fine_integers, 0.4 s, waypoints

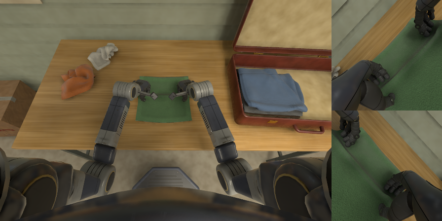R 523 -85 819, 0 1 -100, 97 26 1, 37, tips 16 28 123, 21 79 125, 4 80 125, -13 80 122, -27 81 109. L 523 105 819, 1 -1 -100, -97 25 -1, 36, tips 16 -28 123, 22 -78 125, 4 -80 124, -13 -79 122, -27 -80 109. Base. Head 0 63. Camera 95 0 1497, 45 0 -89, 0 -100 0
52276,-8542,81877,19088,24951,108,3665,1571,2780,12262,2138,7865,12510,405,8025,12465,-1286,7976,12177,-2739,8087,10915,52340,10544,81897,-19199,24842,-166,3596,1574,-2794,12290,2169,-7828,12507,419,-7952,12442,-1264,-7889,12190,-2721,-8005,10947,0,0,0,3,10986

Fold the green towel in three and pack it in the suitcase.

52058,-8707,81466,19177,24995,-82,5625,1505,1104,12439,2058,8280,12504,409,8350,12501,-1287,8416,12178,-2777,8539,10912,52091,10685,81462,-19277,24907,62,5646,1508,-1085,12482,2065,-8324,12592,421,-8302,12566,-1263,-8367,12192,-2774,-8566,10949,-8,0,1,3,10982
